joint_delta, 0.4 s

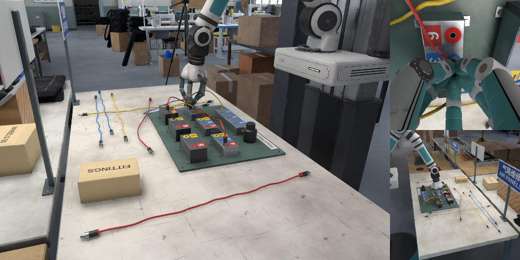R joints 16 29 123 -15 21 53, 497 -151 78, 10 -13 -99, 56 -81 16, 4, tips 0 -12 147, 12 -5 147, 6 6 145, -7 6 145, -13 -5 147. Torso joints 729. Base. Camera 873 943 437, -31 -87 -39, -94 34 0

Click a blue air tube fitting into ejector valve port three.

R502506499515503485498t500502500i499502499m490499498r510503500l502501499 T499 B500500500
